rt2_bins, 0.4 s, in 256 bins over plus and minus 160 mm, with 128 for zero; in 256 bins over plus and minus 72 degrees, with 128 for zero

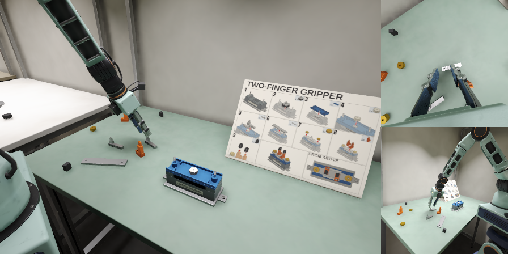R 462 297 71, 42 1 -91, 3 -100 0, 37. Base. Camera 123 -346 460, 60 65 -47, 74 -67 1

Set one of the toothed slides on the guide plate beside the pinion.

0 136 128 112 128 128 128 187 128 128 128
